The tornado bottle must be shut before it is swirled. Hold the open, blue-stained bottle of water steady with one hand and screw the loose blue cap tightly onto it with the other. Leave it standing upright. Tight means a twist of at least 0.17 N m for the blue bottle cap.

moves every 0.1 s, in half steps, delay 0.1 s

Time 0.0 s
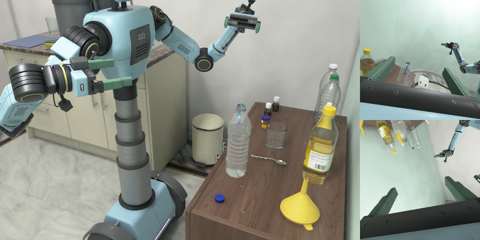C528 R462564440584507553447488584110e372604452 L557562553478506403403486521110e526616629

hold
R507506502496500498500 L499504498
R515516506493500495494 L497510493500498500500
R529534510487498490500 L495520484499496498500
R545554515479498486497 L491530476499494498500
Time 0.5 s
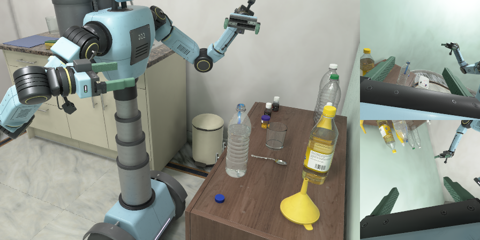C528 R465566441584506553447493585104e372605453 L556563552480506402403486519110e526617629

R552562517471498490500 L489538473499494498500
R552564517468498495496 L489540470497494497500
R547560513466496502500 L489540470497492497500
R542556510465496508500 L488542469500492497500
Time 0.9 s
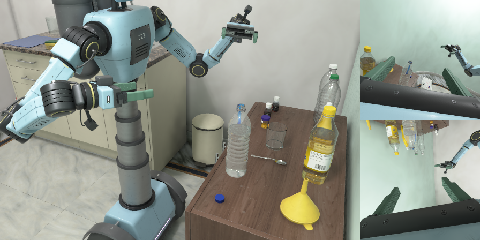C528 R476580444584513553445515582097e376609454 L554571546484505401402489515110e520623627

R539554510465496511500 L489542470500492497500
R539554510466494512495 L489540470497492497500
R539554510466492512500 L490542469497494497500e465528482
R538554508466492512496e510460468 L489542468499494498500
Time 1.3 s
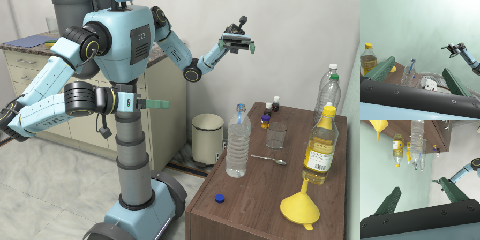C528 R485592447580533551440532573092e378605449 L551580539491504401401491509110e513629626

R538554508466490512500 L489540468499492498500
R538554508469488512500 L489540468500492497500
R538554505469488512500 L490540469500492497500
R538554505469488512494 L490540469499492498500
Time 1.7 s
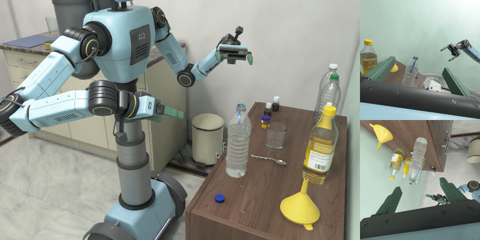C528 R493604448572552546431543559088e382596441 L549589532496504400400493503110e506634622

R537552504469488512500e545474473 L492540468497494497500
R535554502470486514500e557502482 L491542466497494497500
R535554502471484515500e565526491 L491542466499492498500
R535556502471482515494 L492540468500492497500
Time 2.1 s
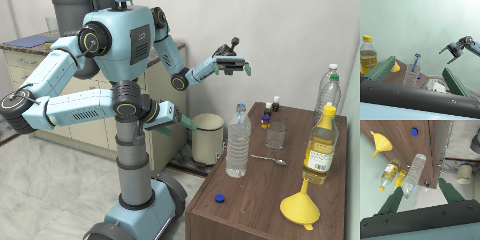C528 R501616449561569539421547540082e392591435 L547598525502502400400495498110e499638619

R535554502471482515500 L494540467500492497500
R535554502471482515497 L494540467499492498500
R534554498474480516500 L494540467499492498500
R534554498475480517497 L494538464499492498500
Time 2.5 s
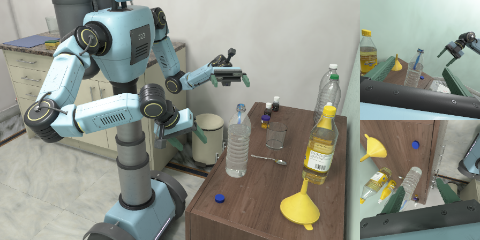C528 R509628449547583530412544518073e408598436 L546607517508502400400496492110e492640616

R533554496475480517500 L494538464500492497500
R532554495475478517500 L495538465500494497500e471506474
R532554495477478519500 L497538464499494498500e473506473
R531554493480478519494 L498538463499492498500
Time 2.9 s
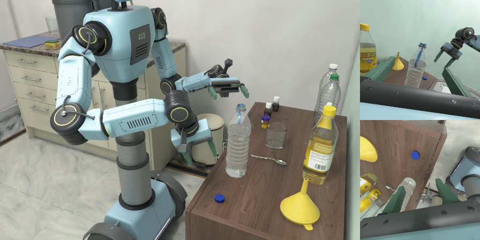C528 R516640448531593520406533496070e423602438 L545615509513501401401498487110e486642611

R531554490480478519500 L500536462500492497500
R530552489481476521497 L500534462500494497500
R528552487482478522500 L503534462499496498500
R529552485484482521500 L503532462
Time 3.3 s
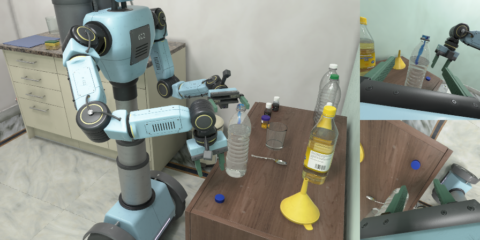C528 R523652446513599510404515475061e439603442 L544623501518500402402500482110e482642605

R524544485487490519500 L503524469
R517532489490496513500 L501514479
R511518494493500508500 L501508489
R503506497497500503500
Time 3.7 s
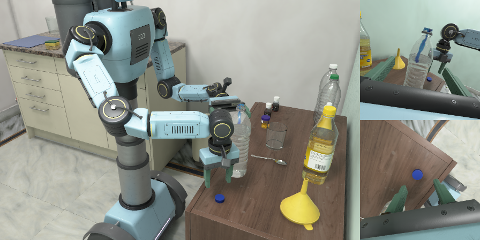C528 R528660443500600501405501468061e452602449 L545628495519500402402500481110e483642601

hold
R500500500
hold
R503504500 L502500493
R506510498500500500497 L501502482
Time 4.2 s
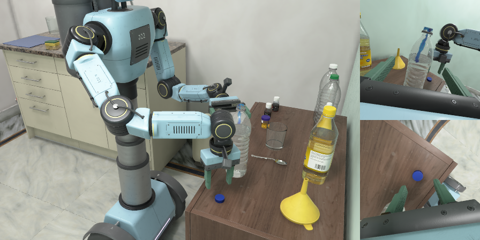C528 R528660442500600500405500468061e454602449 L545628494519500402402500481110e483641601

R507522497 L501502463
R506534495500500500497 L507502445500500500497
R505540496 L510502436
R502542499500500500497 L510502433
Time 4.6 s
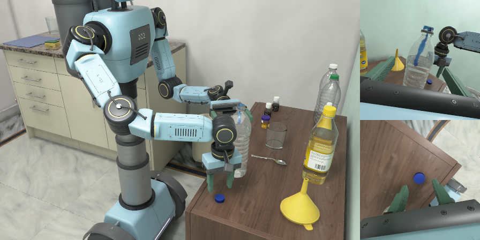C528 R530665442500600500405500468055e456603451 L546628487519500402402500481110e485640595

R500538500 L511502437500498500497
R500530500500500500497 L512500444
R500522500 L508500460500500500497
R500514500500500500497 L505500475
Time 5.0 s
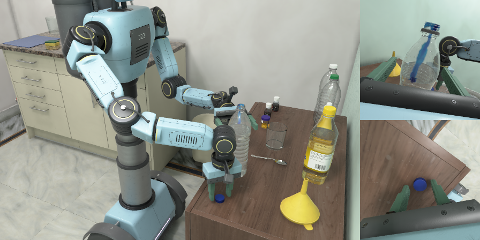C528 R530673441500600500405500468049e458605454 L548629473519500402402500481104e490634585

L502502490502500499497
hold
R500500500 L500502500500500500497
R500500500500500500497
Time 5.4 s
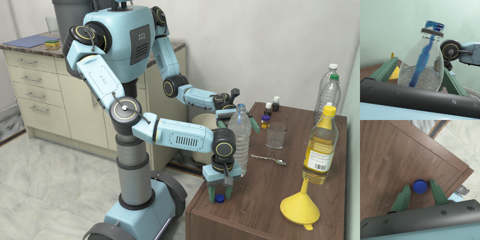C528 R530675441500600500405500468046e458605455 L549628470519500402402501481098e491633582

L500500500501500502497
R500500500500500500497
L500500500500500500497
R500500500500500500497 L500500500
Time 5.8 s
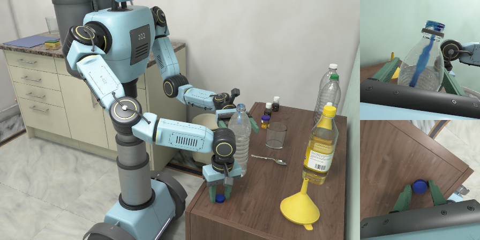C528 R530675441500600500405500468040e458605455 L549629470519500402402500481092e491633582

L500500500500500500497
R500500500500500500497
L500500500500500500497
R500500500500500500497
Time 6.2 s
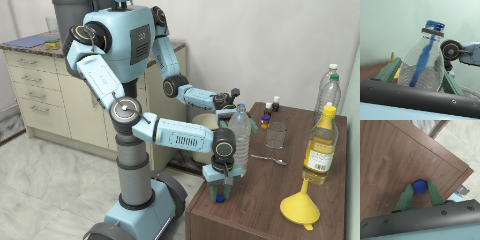C528 R530675441500600500405500468034e458605455 L549629470519500402402500481086e491633582

L500500500500500500497
R500500500500500500497
L500500500500500500497
R500500500500500500497
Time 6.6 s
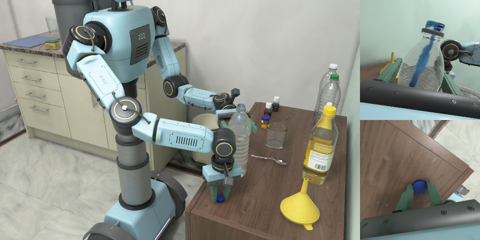C528 R530675441500600500405500468031e458605455 L549629470519500402402500481080e491633582

L500500500500500500497
hold
L501500502500500500497
R500500500500500500497
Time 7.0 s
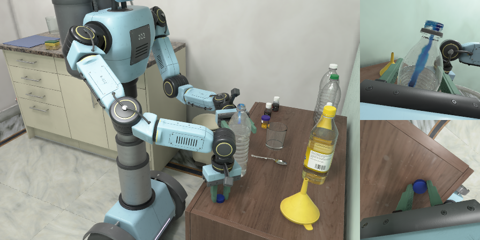C528 R530675441500600500405500468031e458605455 L549629470519500402402500481075e491633582

L501500502500500500497
L500500500500500500497
L500500500500500500497
L500500500500500500497
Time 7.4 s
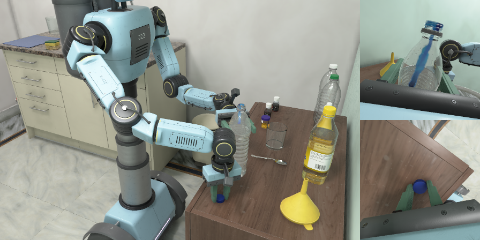C528 R530675441500600500405500468031e458605455 L549628470519500402402500481072e491633582

L500500500500500500497
L500500500500500500497
L500500500500500500497
L500500500500500500497
L500500500500500500497
L501500502500500500497
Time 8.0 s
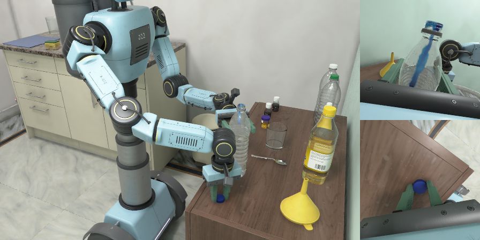C528 R530675441500600500405500468031e458605455 L549628470519500402402500481070e491633582

hold
L501500502500500500497
hold
hold
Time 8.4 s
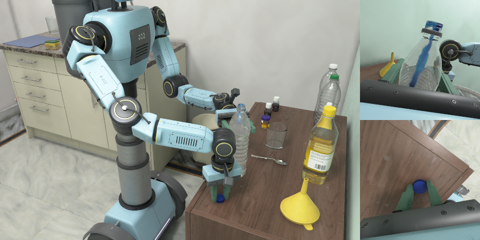C528 R530675441500600500405500468031e458605455 L549628470519500402402500481070e491633582

L503500500500500500497
hold
hold
R500498500
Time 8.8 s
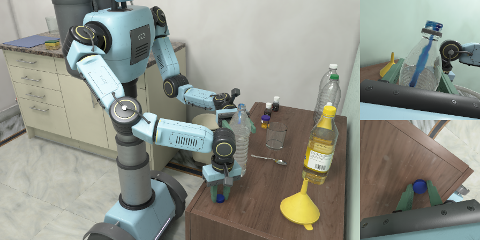C528 R530675441500600500405500468031e458605455 L549628470519500402402500481070e492632582

R500486497
R499470496500498500500
R497444493500486500500e485488481
R494424492500474500500
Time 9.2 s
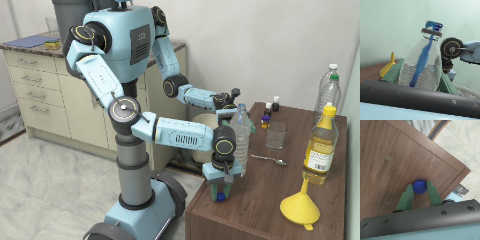C528 R530672441500600500405500467031e457604453 L549628470519500402402499481070e491632582

R494414492500468500500
R495410494500466500500
R496408495502466499500
R497408500502466499500
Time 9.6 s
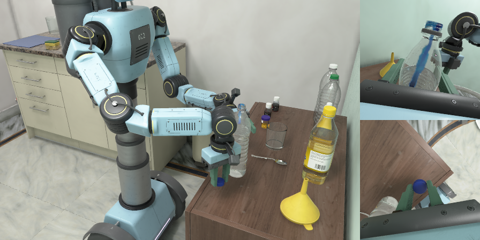C528 R528653439500600500415500447031e454598447 L549628470519500402402500481070e492633582

R498408501500466500500
R501408504501466502500
R502408509501466502500
R503408513500466500500e509440485
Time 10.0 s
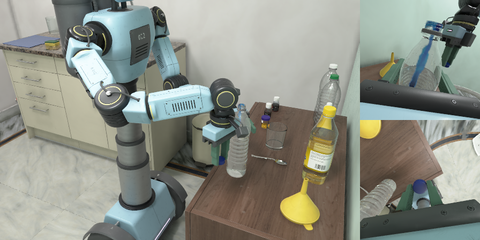C528 R528633440500600500432500427031e454589443 L549628470519500402402500481070e492633582

R508410519500466500500e509424485
R513412526500466500500e514418491
R517420537500466500500e518424501
R522426546502466499500e525430508
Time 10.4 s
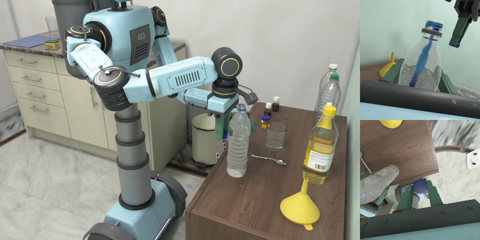C528 R529613444500600499453500412031e456574440 L549628470519500402402500481070e492633582

R531438560503466500500e533438522
R537456568501466502500
R543474576500466500500
R544492580500466500500
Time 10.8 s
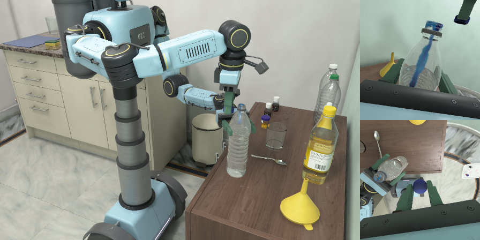C528 R535600456500600500477500403031e463562445 L549628470519500402402500481070e492632582

R545504577502466499500
R543512568502470499500
R533514550500478500500
R521510532500486500500
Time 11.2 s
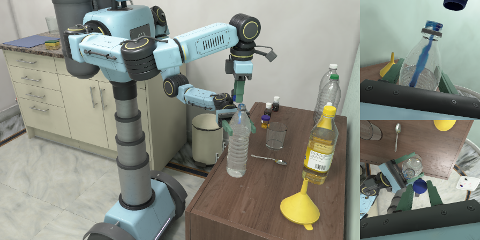C528 R544600473500600500502500400031e474561454 L549628470519500402402500481070e492632582

R509506514
L500502500
hold
R500500500
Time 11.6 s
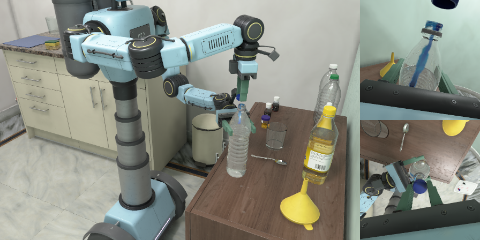C528 R547601477500600500509500400031e477561458 L549628470519500402402500481070e492632582

R501500502500498500495
R501504502
R501510502500500500500
R501514502
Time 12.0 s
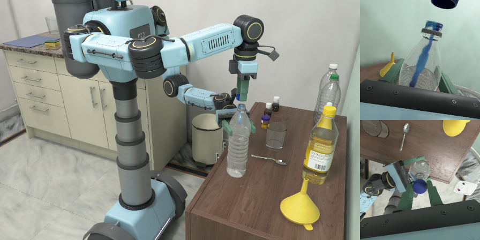C528 R547601477500600500509500400031e477561458 L549628470519500402402500481070e492632582

R503516500
R503516500
R504512502500502500500
R506508501500508500500
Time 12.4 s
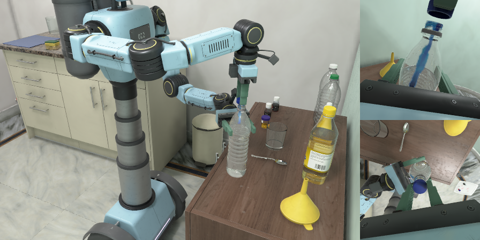C528 R548605477500600500509500400031e477563458 L549628470519500402402500481070e492632582

R504508499500516500500
R500508500500526500500
R498506501500534500500
R500506500500548500500
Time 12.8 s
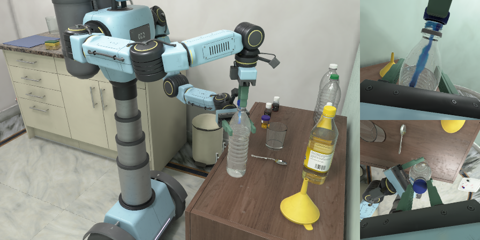C528 R548606477500600500497500400031e477564458 L549628470519500402402500481070e492632582

R500504500498564501500
R500502500498584501500
R501502502498598501500
R501502502498604501500
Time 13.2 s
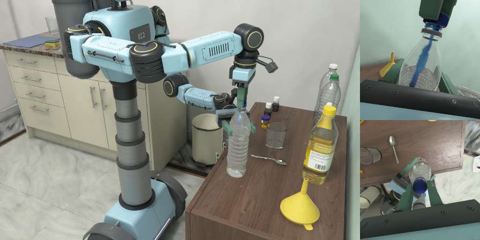C528 R548607477500600500452500413031e477564458 L549628470519500402402500481070e492632582

R503500500498604501500
R503498500500604500500
R502498499500606500500
R500498500498606501500
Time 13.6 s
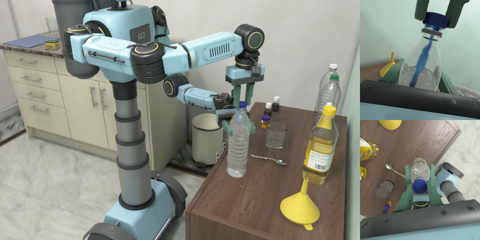C528 R548608478500600500404500472031e477565459 L549628470519500402402500481070e492632582

R498498501498606501500
R500498503498606501500
R501498502498606501500
R503498500500606503500
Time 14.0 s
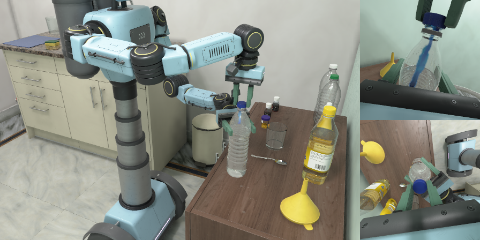C528 R548608478501600500413500549031e477566458 L549628470519500402402500481070e492632582

R503498500500606503500
R502498499498606501500 L498502501500500500497
R499498498500606500500
R499498498500606500500
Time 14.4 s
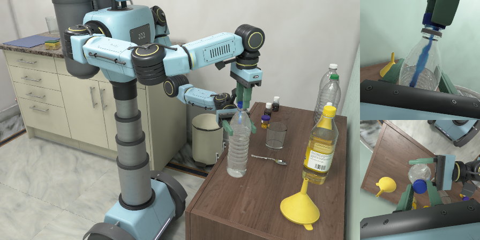C528 R549608478500600499474501597031e478566459 L549628470519500402402499481070e492632582

R499498498500604503500
R500498500500606503500 L498500501
R499498498498606501500
R499498498498606501500e498514501
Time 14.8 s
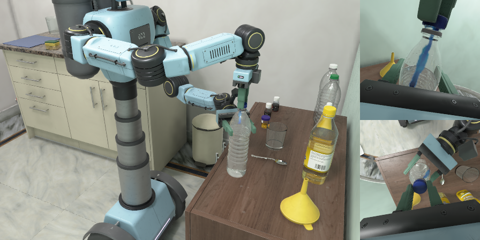C528 R549608477500600500551500586031e478567459 L549628470519500402402500481069e492632582

R499498498498606501500
R499498498498604501500
R499498498498604501500e499484496
R499498498498606501500
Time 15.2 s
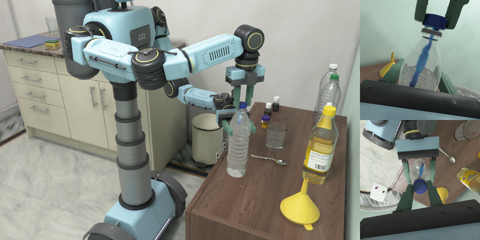C528 R549608477500600500597500524031e478570459 L549628470519500402402500481069e492633582

R499498498498604501500
R498498501500602503500
R497498500500596503500
R497496500500572503500
